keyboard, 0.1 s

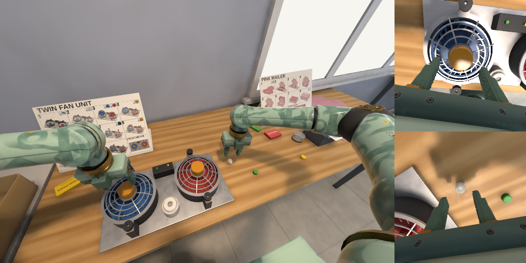R 158 502 403, 0 100 0, 100 0 8, 44. L -244 418 217, -1 99 10, 98 -1 21, 70. Base. Camera 1383, 0 67 74, 100 0 0

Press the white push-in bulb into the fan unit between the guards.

L> r6 k1 q2
